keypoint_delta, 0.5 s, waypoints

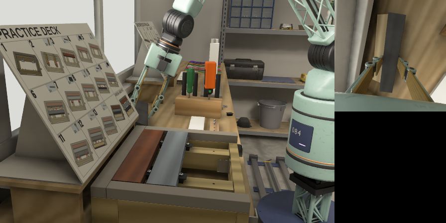R -85 331 1162, -37 93 -1, 93 37 5, 56. Base. Camera 388, 1 28 96, 100 -3 0

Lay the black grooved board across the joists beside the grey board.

R458425471591543503583488503 B500500500
